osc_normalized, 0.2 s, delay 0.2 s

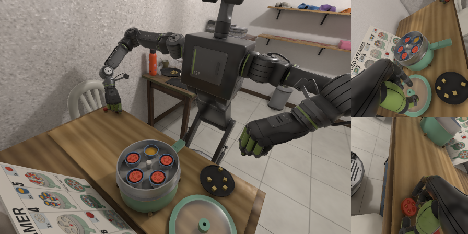R 334 -388 834, -1 1 -100, 42 91 0, 29, tips 16 16 107, 16 77 108, 6 43 74, -10 40 66, -21 39 59. L 407 311 1068, 1 0 -100, -50 86 -1, 9, tips 15 -29 124, 15 -64 125, 6 -43 75, -10 -40 66, -21 -39 59. Base. Camera 772 302 1378, -67 -45 -59, -60 80 8

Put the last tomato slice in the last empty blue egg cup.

[0.000, 0.000, 0.000, 0.000, 0.000, 0.000, 0.42, 0.003, 0.016, -0.003, 0.003, -0.016, 0.000, 0.000, 0.000, 0.000, 0.000, 0.000, 0.000, 0.000, 0.000, 0.000, 0.000, 0.000, 0.000, 0.000, 0.000, 0.000, 0.81, 0.000, 0.000, 0.000, 0.000, 0.000, 0.000, 0.000, 0.000, 0.000, 0.000, 0.000, 0.000, 0.000, 0.000, 0.000, 0.000, 0.000, 0.000]
